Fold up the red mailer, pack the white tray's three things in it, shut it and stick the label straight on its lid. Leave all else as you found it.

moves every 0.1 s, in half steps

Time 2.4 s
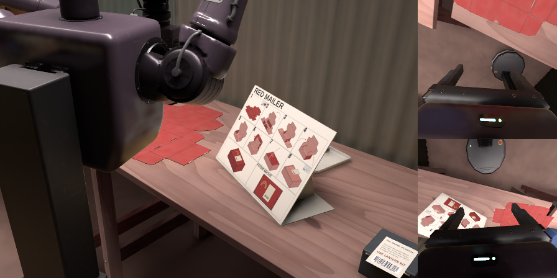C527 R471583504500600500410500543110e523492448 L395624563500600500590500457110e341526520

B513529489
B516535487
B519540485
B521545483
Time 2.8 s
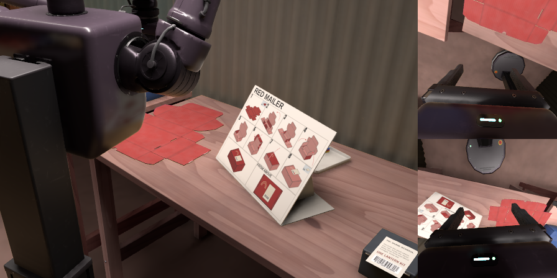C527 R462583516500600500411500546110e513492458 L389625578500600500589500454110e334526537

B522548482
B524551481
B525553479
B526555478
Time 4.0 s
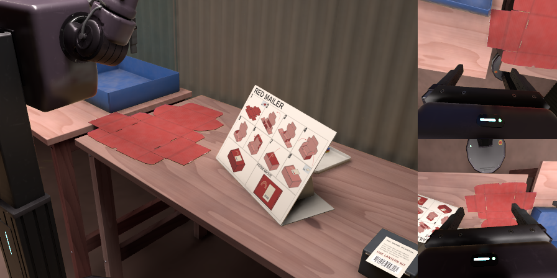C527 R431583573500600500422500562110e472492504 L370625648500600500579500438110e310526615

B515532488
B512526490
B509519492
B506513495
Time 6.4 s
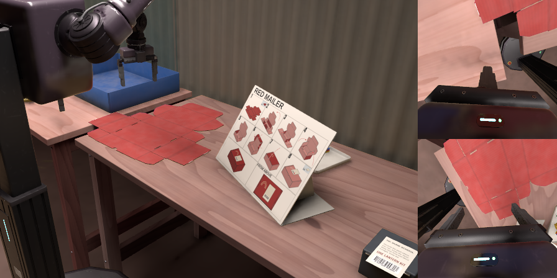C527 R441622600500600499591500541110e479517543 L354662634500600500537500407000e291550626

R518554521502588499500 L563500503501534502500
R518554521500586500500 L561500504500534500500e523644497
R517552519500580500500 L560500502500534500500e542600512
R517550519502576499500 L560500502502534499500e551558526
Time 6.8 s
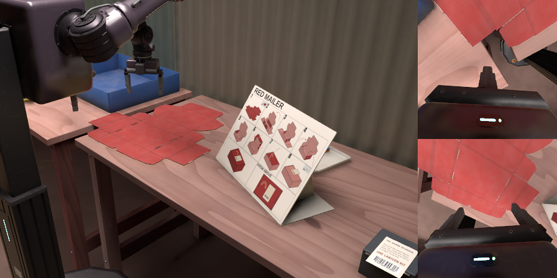C527 R444634605500600499598500478110e482528549 L367663636500600500511500401000e295578626

R519550518502576499500 L560502502502532499500e556526537
R517550519500578500500 L559502505500532500500e561508543
R516550521502580504500 L562502512500532500500e567504543
R515552524506584508500 L565504517500534500500e570506539
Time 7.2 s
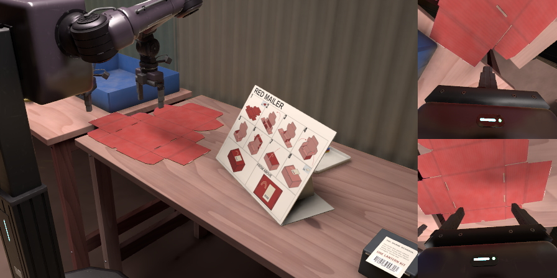C527 R448645610498600501567502426110e484540553 L381664638500600499486499401000e308582635

R517554523507586512500 L570506524502536499500e572508534
R517556523506586513500 L574508533502536499500e575502532
R515554524505586515500 L572512545500534500500e580490533
R515554524503586516500 L570516561500532500500e582482532
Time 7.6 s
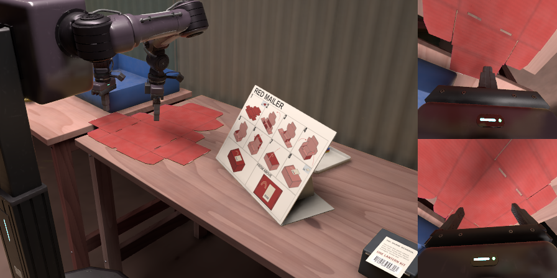C527 R452658616490599508507509401110e489554551 L397667647500600499460499409000e324582642

R515554524499582518500 L568520570502530499500e582476527
R514550522499578518500 L564520577502526499500e586474521
R513542519499568518500 L560520581502524499500e586484512
R510534513498554516500 L557520580502522499500
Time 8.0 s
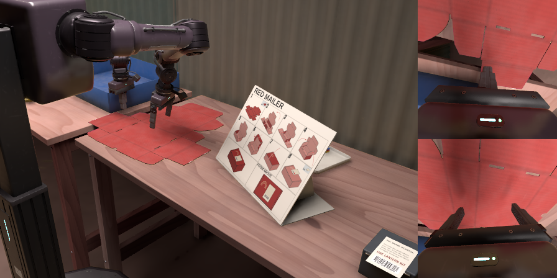C527 R454668621483598513457505410110e490567548 L409671663500600500444500417000e342577647

R508526509499542512500 L547518562500518500500
R505518507499530507500 L530510539500512500500
R502508504498518505500 L514504518502506499500
R499502498
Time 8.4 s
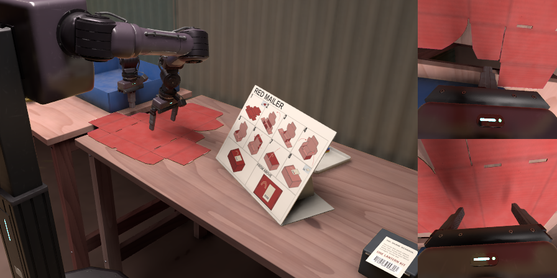C527 R456672623480597516436500423110e490573547 L417674673499600500436499423000e353578647

hold
R498498496
hold
hold
hold
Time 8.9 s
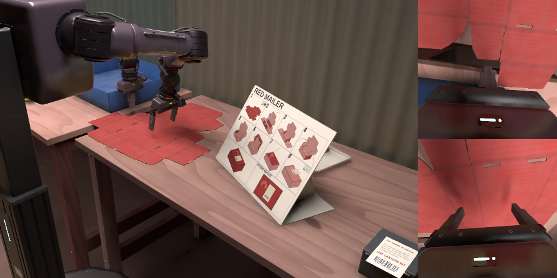C527 R456672623480597516436500423110e490573547 L417674673500600500436500423000e353578647

R502496495 L499496494
R501496493
hold
hold
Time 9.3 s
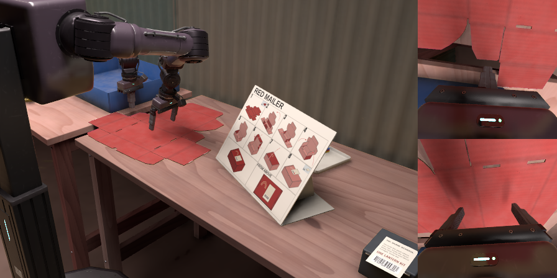C527 R456672623480597516436500423110e490573547 L417674673500600500436500423000e353578647

hold
R498526501 L499514498
R496550502503500501500 L499530498
R496546502 L498532501
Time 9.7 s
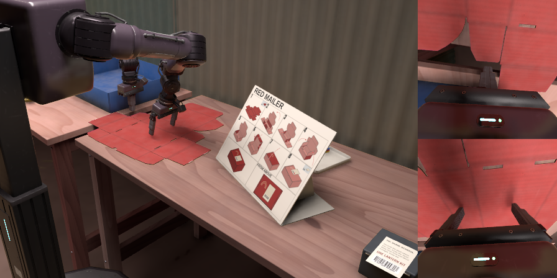C527 R456678623480597517436500423110e489576548 L417678673500600500436500423000e354579646

R500526500 L498524501
R499516498e490504511 L498512496
R500518496 L498502496
R500520496
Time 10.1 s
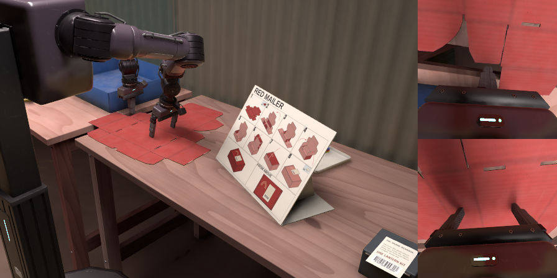C527 R456681624479596517436500423110e487577549 L416681673500600500436500423000e355581645

hold
hold
hold
hold
L501498502
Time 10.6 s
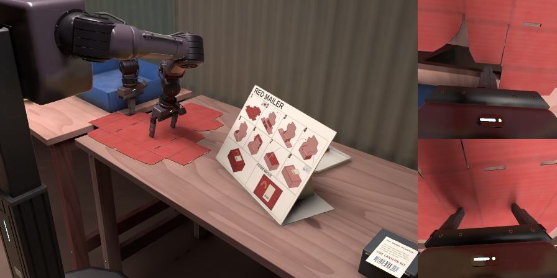C527 R456681624480596517436500423110e487577549 L416681673500600500436500423000e356581645

hold
hold
hold
L505506498499502498500
L511510495
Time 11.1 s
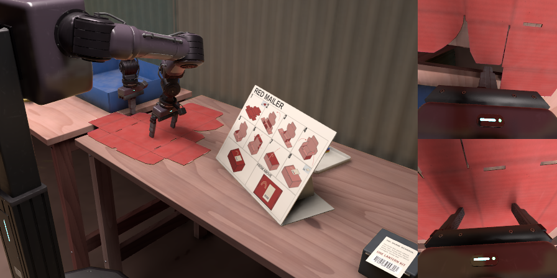C527 R456681624480596517436500423110e487577549 L417682673501600500435500424000e356581645

L513508490
L512502488
L509496492
L509490492
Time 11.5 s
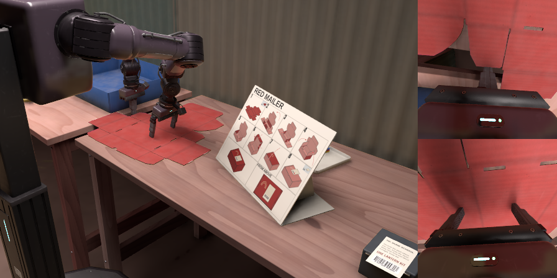C527 R456681624480597517436500423110e487577549 L418682673500600500435500424000e357582645

L509482492
L510474489
L514466487
L517462484
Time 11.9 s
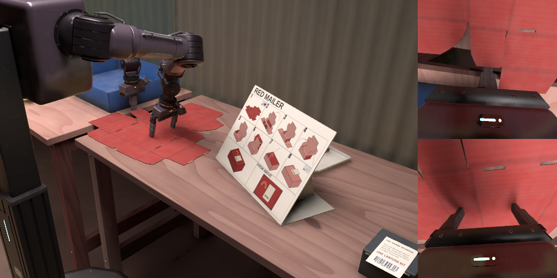C527 R456681624480597517436500423110e487577549 L419677672500600501435500424000e356580646

L520460480
L521468482
L505500496
L487532510
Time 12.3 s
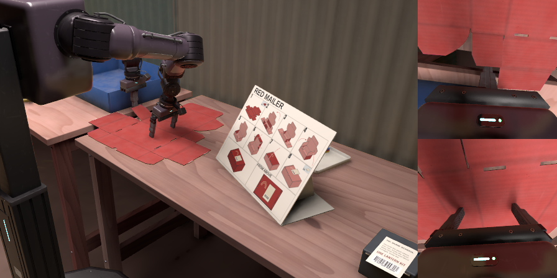C527 R456681624480596517436500423110e487577549 L420673671500600500435500424000e356578646

L482554514
L489550509
L506508493
L523460479
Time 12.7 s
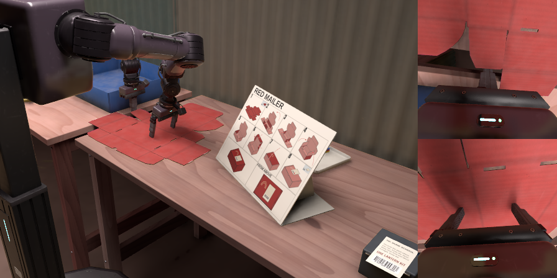C527 R456681624480596517436500423110e487577549 L419679672500600500435500424000e357581645

L535440469e514472507
L546442460
L555456452
L560470447497500497500
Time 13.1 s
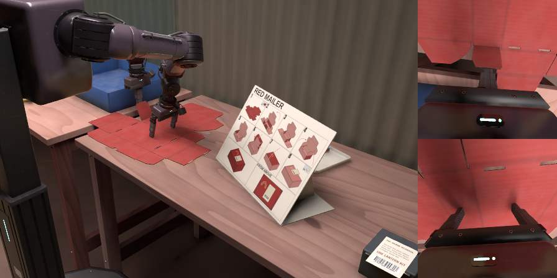C527 R456681624480596517436500423110e487577549 L428667664501600500435501424000e360576646

L560490447493500494500
L558504448492500491500
L553526452490500487500
L547542458487500486500
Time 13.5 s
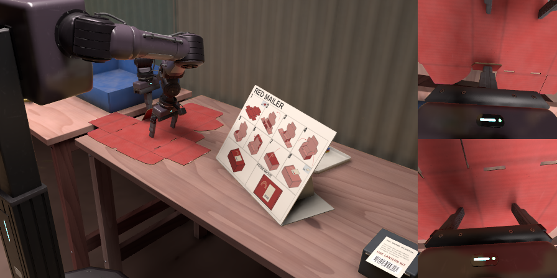C527 R456681624479596517436500423110e487577549 L441670654508599493435500424000e366579644

L537556466487500486500
L527560477489500485500
L512540488
hold
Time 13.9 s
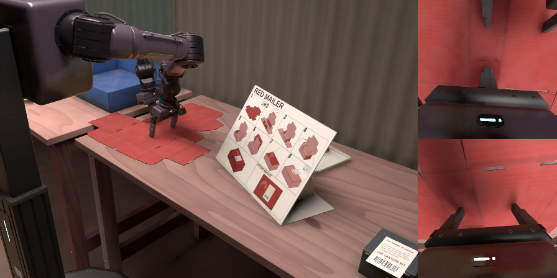C527 R456681624480596517436500423110e487577549 L445679650516598487435500424000e367585641

hold
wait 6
L500500500
L492474506502500505500
L479446518509500511500
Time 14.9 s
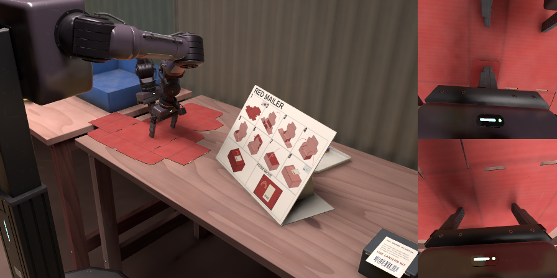C527 R456681624480596517436500423110e487577549 L445679650515598487435500424000e367584641

L467438530513500514500
L455450537511500515500
L447468543510500513500
L440484542510500513500e480468513
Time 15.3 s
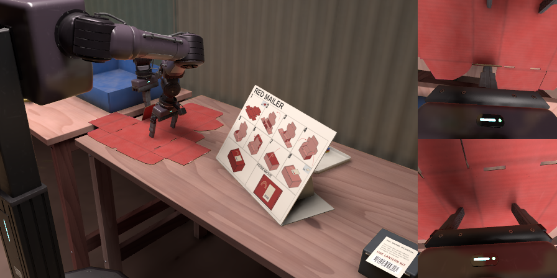C527 R456681624479596517436500423110e487577549 L435666658505600497435500424000e364578645

L428500514e457472517
L419512481503500503500
L425518448
L437514427
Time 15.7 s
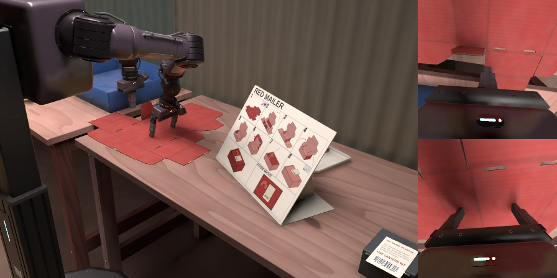C527 R456681624480596517436500423110e487577549 L419668655501600500435501424000e350575648

L450512417
L457510412
L460510408
L462510408e481506497
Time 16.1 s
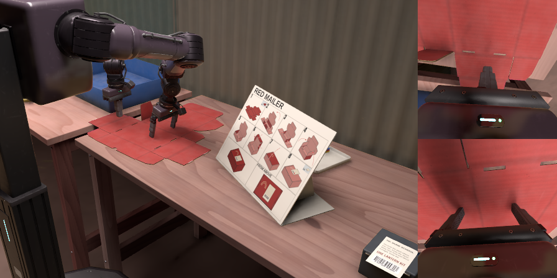C527 R456681624480596517436500423110e487577549 L409670636501600500435501424000e340578647

L468510407
L479508407
L497510403e539508500
L514510402e567508499
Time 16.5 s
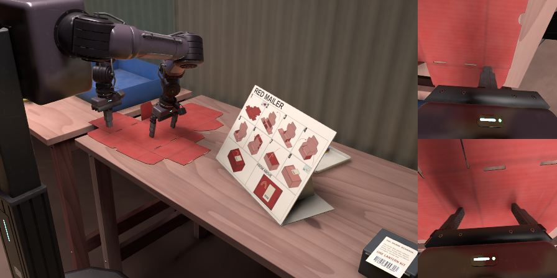C527 R456681624480596517436500423110e487577549 L404673615501600500436501424000e342580646

L525510404e585506495
L529510402e598502490
L531510406e603504481
L531510406e603504472
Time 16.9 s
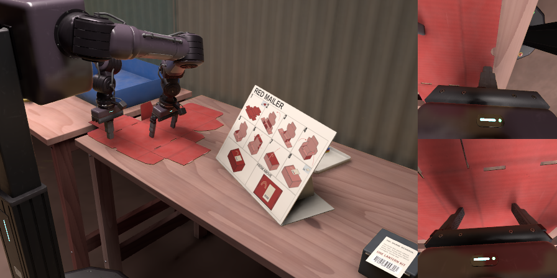C527 R456681624479596517436500423110e487577549 L410675593501600500435501424000e362581644

L529512413498500501500e596506464
L526516425e576516460
L519522459
R500520496499500498500 L509522492
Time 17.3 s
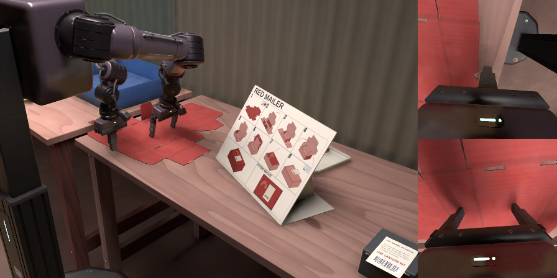C527 R456681624479596517436500423110e487577549 L415678578500600500435500424000e379584637

L502514504
hold
L500500500
hold
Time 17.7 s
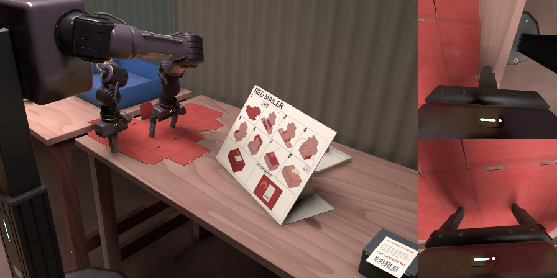C527 R456681624480596517436500423110e487577549 L416680578500600500435500424000e379585636

L503500501
L507506506
L513512510
L515510513501500502500
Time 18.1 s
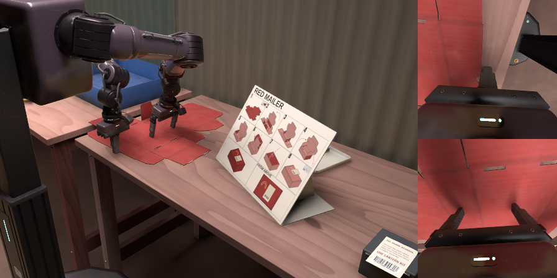C527 R456681624480596517436500423110e487577549 L418682579500600500435500424000e379585636

L513502514
L509496511
R498520495 L507490512
L507484510
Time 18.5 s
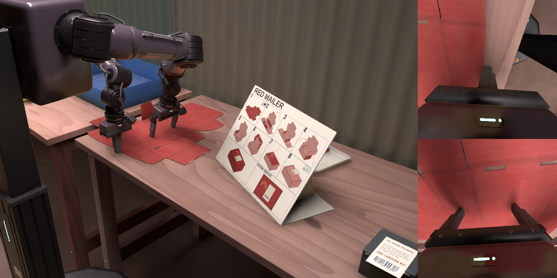C527 R456681624480596517436500423110e487577549 L419681580499600499435498424000e379585636

L507478512
L510470513
L514464516e510462509
L514460518e515448509
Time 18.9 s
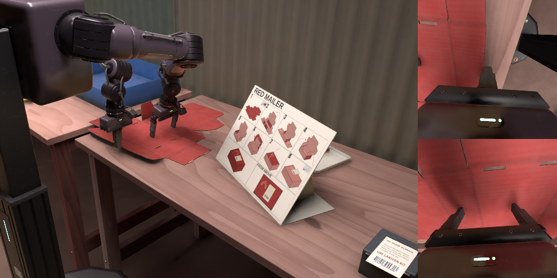C527 R456681624480596517436500423110e487577549 L420676581498600499435498424000e380580637

L514464516e510458507
L500496500
L486528484
L480548480
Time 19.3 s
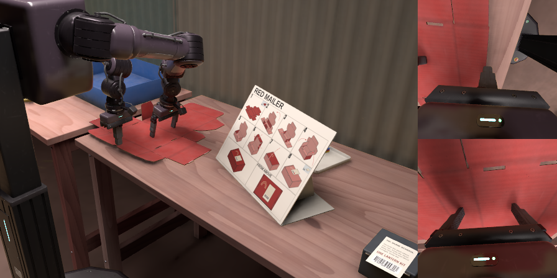C527 R456681624480596517436500423110e487577549 L419675581499600500435499424000e381578637

L482550488
L471528513
L460504539
L455494551e444476536
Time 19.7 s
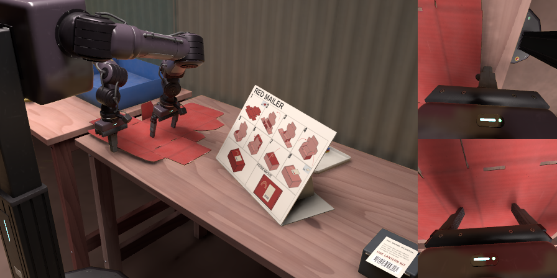C527 R456681624480596517436500423110e487577549 L413681584500600500435500424000e376581639

L457490552e445470533
L477472543
L504452533
L521446539
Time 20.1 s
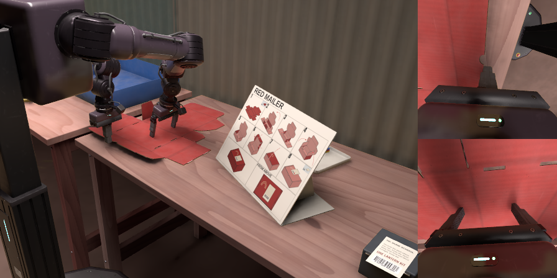C527 R456681624480596517435500424109e487577549 L408675592500600499435499424000e367574645

L532452543
L541462549504500498500
L549474557507498495500
L554490564511498491500
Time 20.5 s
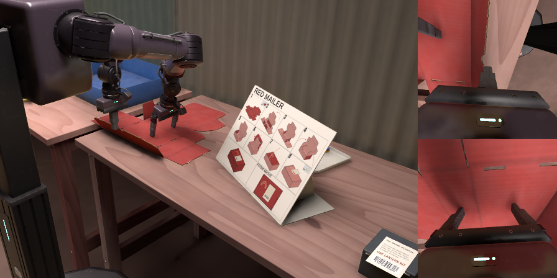C527 R456681624480596517435500424109e487577550 L415666601500600500435500424000e365567646

L554510564517498488500e512494497
L548524555518498486500e512500497
R495520489 L540532546518498486500
L526532530515500489500
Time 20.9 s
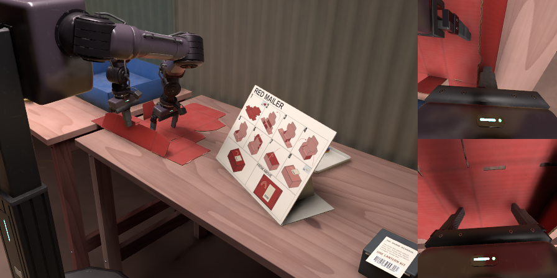C527 R456681624480596517435500424109e487577549 L424669612509599510436513424000e367567646

L514526518509500492500
L506516508505500496500
L502510504
hold
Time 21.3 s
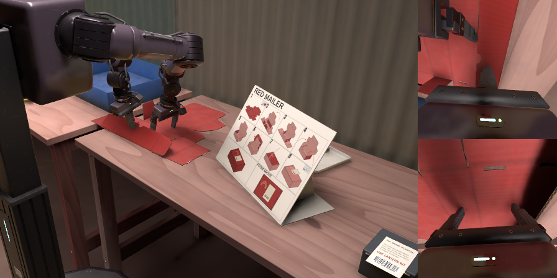C527 R456681624480596517435500424109e487577549 L427672615514598516436521426000e367568646

L497504499
L484484483492498508500
L467466464485500515500
L456466449479500518500
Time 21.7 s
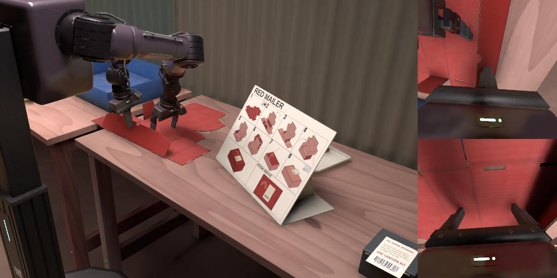C527 R456681624480596517435500424109e487577549 L424669612509599510436513425000e367567646

L452478445479500518500
L445496450488500512500e492504501
L440512463495500502500
L439518490497500493500
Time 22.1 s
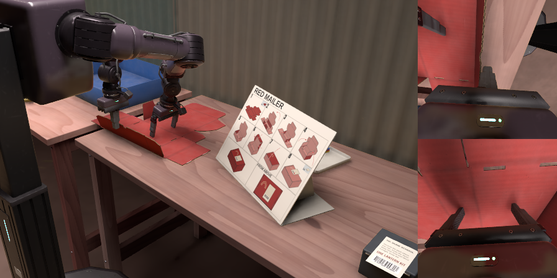C527 R456681624480596517435500424109e487577549 L412667602501600500435501424000e363568647

L441518515495500485500
L443516529492502477500
L446514537492502473500
L449514542493500475500
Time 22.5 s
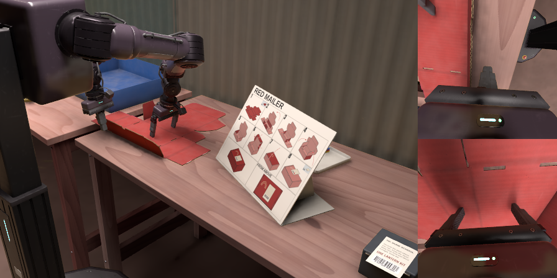C527 R456681624480596517435500424109e487577549 L400671607517599496435508424000e333568648

L452514545492502477500
L454514544493502479500
L458516543493502484500
L468512532495502489500
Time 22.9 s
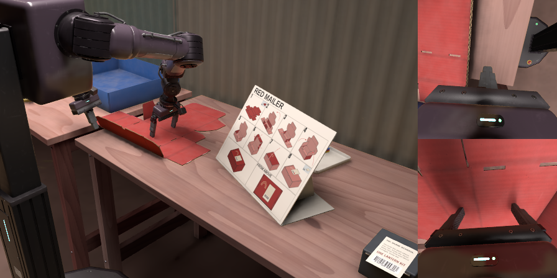C527 R456681624480596517435500424109e487577549 L390674616530595491436513424000e307566639

L480506520497502493500
L491504508498502496500
hold
hold
